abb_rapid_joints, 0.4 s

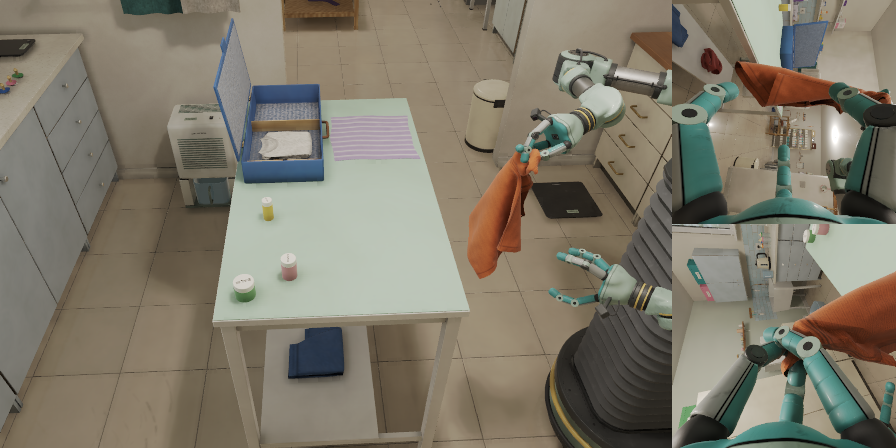R joints 88 37 -81 125 45 -78 -53, 601 -40 1171, 87 41 -26, -41 36 -84, 21, tips 0 12 139, 1 -18 141, 24 7 134. L joints 43 56 -79 125 -33 -33 -45, 495 99 950, 75 -66 -10, 40 32 86, 110, tips 0 63 147, 55 -32 147, -54 -31 147. Torso joints 377. Base. Camera 1054 952 1855, -2 -75 -66, -100 4 -1
T_ROB_R: MoveAbsJ [88.2,36.8,-80.9,124.7,45.1,-77.9,-53.3], vmax, fine, tool0;
T_ROB_R: g_MoveTo 20.6;
T_ROB_R: Set_thumb [0.0,11.6,139.5];
T_ROB_R: Set_index [1.3,-18.0,140.6];
T_ROB_R: Set_middle [24.3,7.1,133.8];
T_ROB_L: MoveAbsJ [42.6,55.7,-79.3,125.3,-33.0,-32.9,-44.8], vmax, fine, tool0;
T_ROB_L: g_MoveTo 110.0;
T_ROB_L: Set_thumb [0.0,63.1,146.7];
T_ROB_L: Set_index [54.9,-31.5,146.7];
T_ROB_L: Set_middle [-54.0,-31.5,147.1];
Set_torso [376.6];
Set_base [0.0,0.0,0.0];

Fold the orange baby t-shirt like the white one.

T_ROB_R: MoveAbsJ [88.5,37.0,-80.8,124.5,45.5,-77.5,-53.8], vmax, fine, tool0;
T_ROB_R: g_MoveTo 52.2;
T_ROB_R: Set_thumb [0.0,26.0,125.5];
T_ROB_R: Set_index [-33.9,-19.5,110.6];
T_ROB_R: Set_middle [31.9,-18.5,114.8];
T_ROB_L: MoveAbsJ [42.7,55.9,-79.2,125.3,-33.1,-32.6,-44.8], vmax, fine, tool0;
T_ROB_L: g_MoveTo 110.3;
T_ROB_L: Set_thumb [0.0,62.8,146.5];
T_ROB_L: Set_index [55.5,-31.7,146.5];
T_ROB_L: Set_middle [-54.2,-30.9,146.9];
Set_base [0.1,0.0,0.0];
